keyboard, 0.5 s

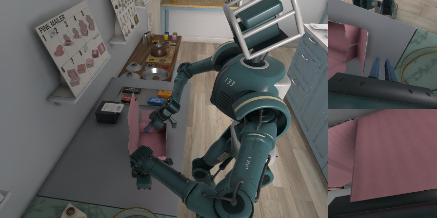R -92 840 888, -66 75 2, -3 0 -100, 2. L -61 752 502, 2 97 25, -2 25 -97, 15. Base. Camera 869, 0 62 78, 100 0 0

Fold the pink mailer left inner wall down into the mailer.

R> x2 L> d3 f53 w51 i10 z50
